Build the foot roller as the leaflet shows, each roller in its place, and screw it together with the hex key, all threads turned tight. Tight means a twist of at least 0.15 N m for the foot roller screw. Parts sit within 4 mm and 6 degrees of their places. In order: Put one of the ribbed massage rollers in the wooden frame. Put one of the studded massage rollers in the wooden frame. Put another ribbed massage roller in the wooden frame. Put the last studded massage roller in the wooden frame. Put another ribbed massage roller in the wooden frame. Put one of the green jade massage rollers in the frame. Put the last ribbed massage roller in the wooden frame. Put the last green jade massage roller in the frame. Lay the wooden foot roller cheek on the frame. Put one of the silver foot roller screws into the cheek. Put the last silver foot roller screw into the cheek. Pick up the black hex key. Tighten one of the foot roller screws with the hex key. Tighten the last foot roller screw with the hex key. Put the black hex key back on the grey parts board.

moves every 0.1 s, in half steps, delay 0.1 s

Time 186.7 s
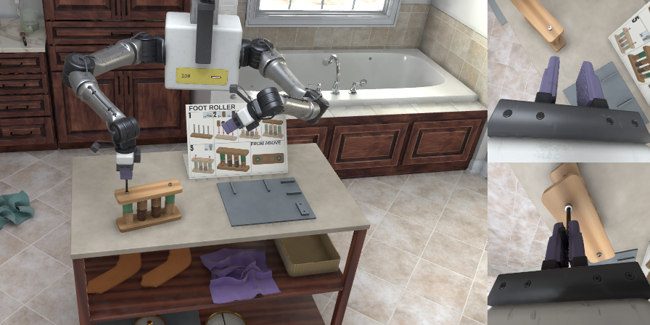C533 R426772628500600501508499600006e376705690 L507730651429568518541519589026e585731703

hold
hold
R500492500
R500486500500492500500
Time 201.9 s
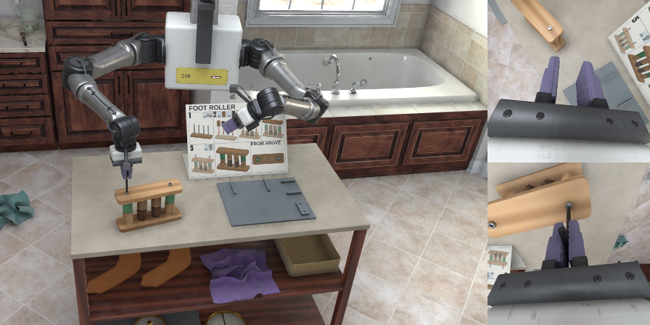C533 R426770628499600500417499444006e375709690 L507730651429568518541519589026e585730703

R500500500500376500500e498504501
R498500501500378500500
R498500501500378500500e498498501
R500500500500378500500
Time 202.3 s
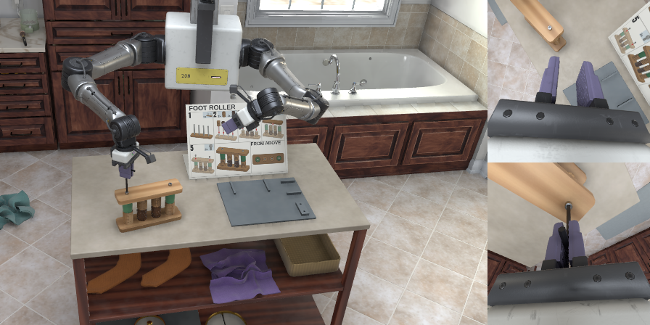C533 R425770629499600500491500400006e374710690 L507730651429568518541519589026e585731703

R500500500500376500500
R500500500500378500500e498502501
R500500500502378499500
R499498498500376500500
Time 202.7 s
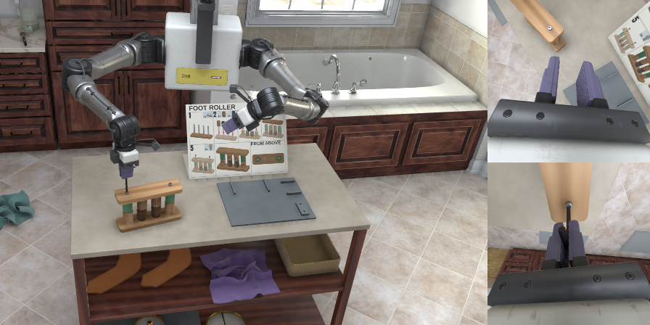C533 R426770629500600500571500429006e374711691 L507730651429568518541519589026e585731703

R499500498500376500500e500502500
R500500500500378500500
R500500500500378500500
R500500500500384500500
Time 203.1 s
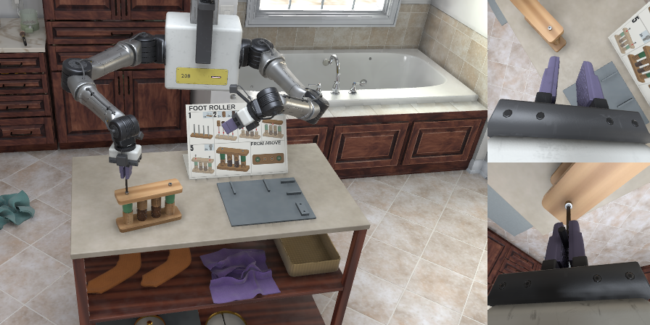C533 R425770628500600500599500510006e374712691 L507730651429568518541519589026e585731703

R500500500500426500500
R500500500500472500500
R500500500
hold
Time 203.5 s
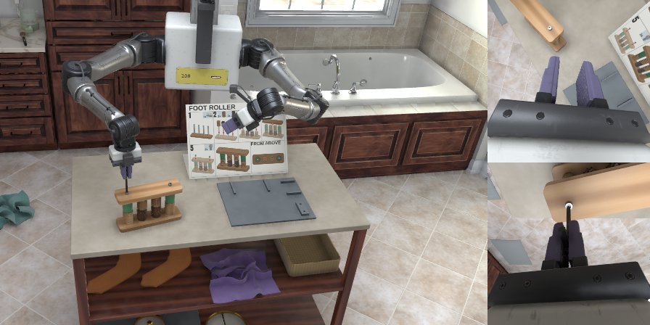C533 R425770628500600500591500542006e373713691 L507730651429568518541519589026e585731703

R500500500500500500500
R500504500e502496499
R500510500e502496499
R500510500
R500506500
R500504500
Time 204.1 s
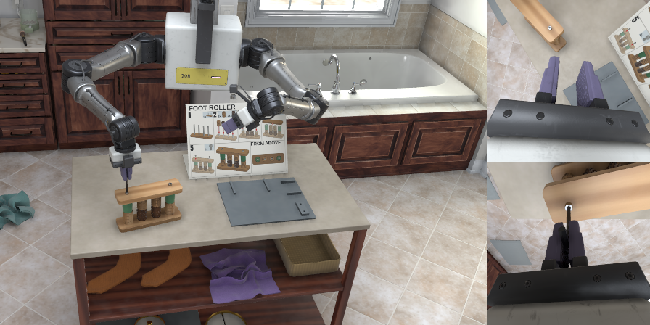C533 R425772628500600500591500542006e374712691 L507730651429568518541519589026e585731703

hold
hold
R500500500500544500500
R500500500500592500500
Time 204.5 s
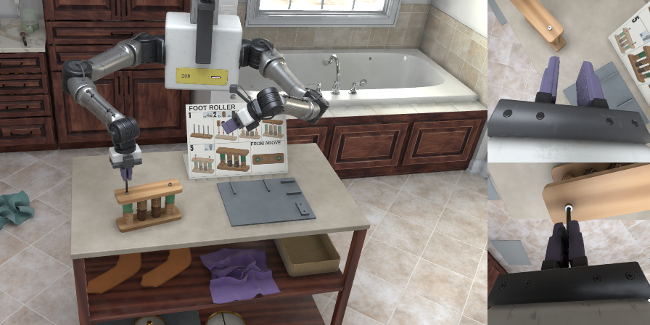C533 R425772628500600500595500532006e374713690 L507730651429568518541519589026e585731703

R500500500500614500500e502496499
R500500500500614500500
R500500500500614500500
R500500500500616500500e502492499
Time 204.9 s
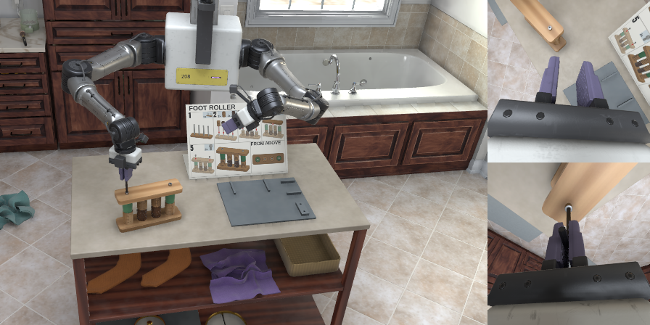C533 R425772628500600500588500453006e374713691 L507730651429568518541519589026e585731703

R500500500500616500500
R500500500500614500500
R500500500499616503500
R500500500500616500500e502496499
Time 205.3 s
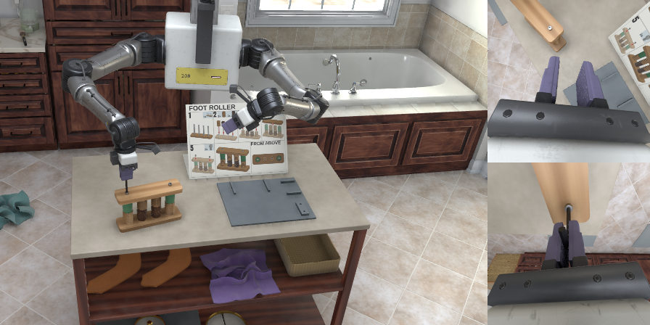C533 R426772629499600500524500403006e374712690 L507730651429568518541519589026e585731703

R500500500500616500500
R500500500500614500500
R500500500499614503500e504496498
R500500500500616500500
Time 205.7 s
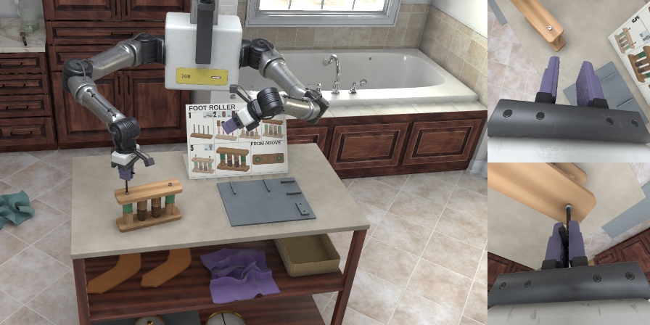C533 R426772629499600500445499417006e374711690 L507730651429568518541519589026e585731703

R500500500500616500500e504492498
R500500500500616500500
R500500500500614500500
R500500500498616501500e502494499
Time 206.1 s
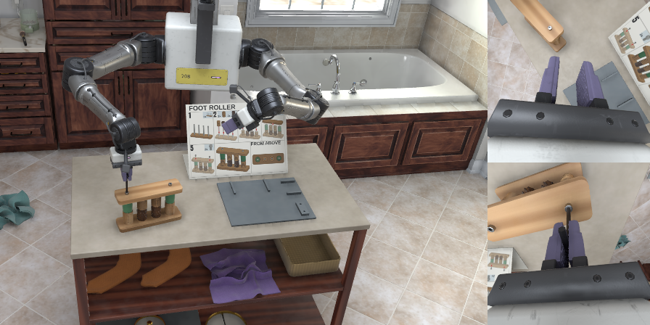C533 R426772628499600501401499484006e375710690 L507730651429568518541519589026e585731703

R500500500500616500500
R500500500500610500500
R500500500500588500500e502494499
R500500500500564500500
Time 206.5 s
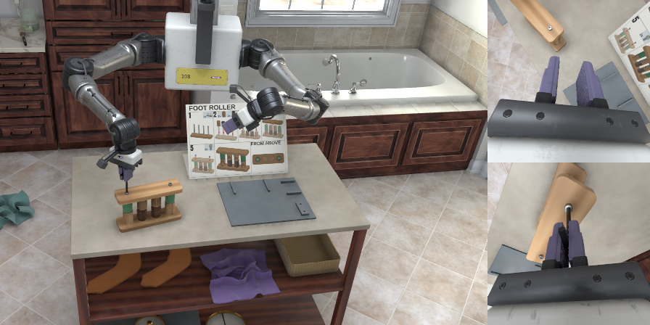C533 R426772628500600501418499557006e375709690 L507730651429568518541519589026e585731703

R500500500500550500500
R500500500500546500500
R500500500500534500500
R500500500500522500500
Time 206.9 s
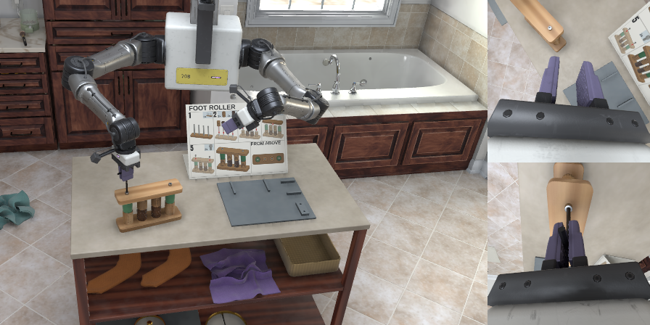C533 R425772628500600501439499579006e375709690 L507730651429568518541519589026e585731703

R500500500500512500500
hold
hold
R502500499500488500500
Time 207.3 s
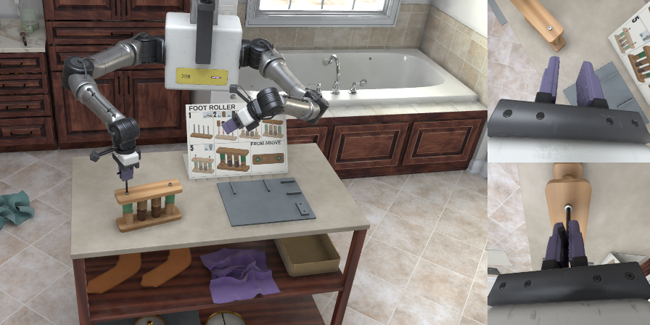C533 R425772628500600501443499582006e375709690 L507730651429568518541519589026e585731703

R502498499500478500500
R502496499500482500500
R500492500500492500500
R500486500
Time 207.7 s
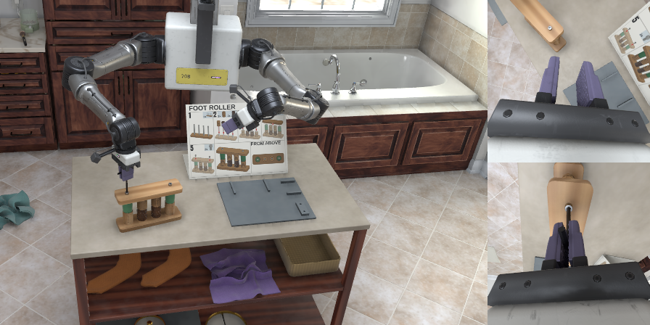C533 R426772628499600501434499575006e375709690 L507730651429568518541519589026e585731703

R500482500500498500500
hold
R500496500
hold
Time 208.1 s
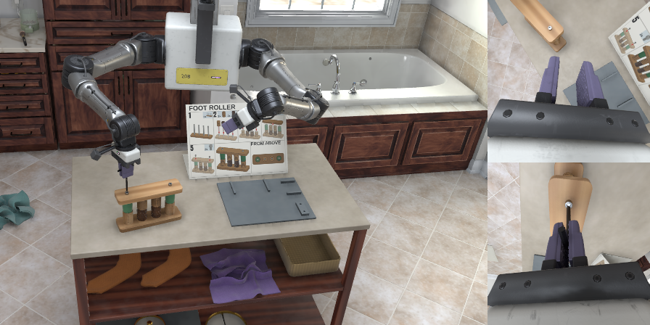C533 R426769628499600501434499575006e375708690 L507730651429568518541519589026e585731703

hold
R500502500
R500506500
R500512500
R500512500
R500512500
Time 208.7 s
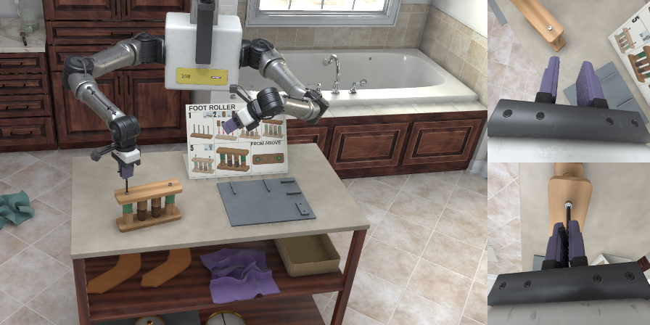C533 R426771628500600501434499575006e375709690 L507730651429568518541519589026e585731703

R500508500
hold
hold
R500500500500514500500e502494499
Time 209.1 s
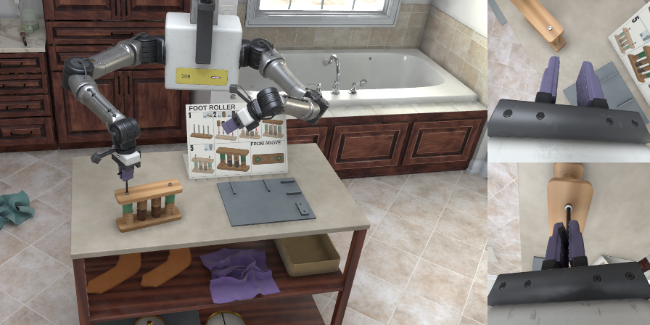C533 R426772628499600501434499575006e375710690 L507730651429568518541519589026e585731703

R500500500500528500500
R500500500500534500500
R500500500500532500500
R500500500500528500500
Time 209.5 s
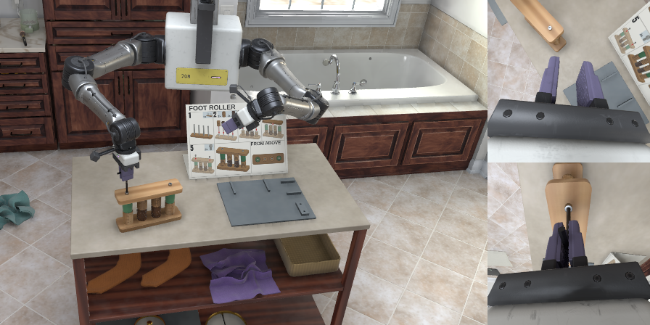C533 R426772628499600501448499585006e375709690 L507730651429568518541519589026e585731703

R500500500500520500500
R500500500500512500500
hold
R502500499500504500500
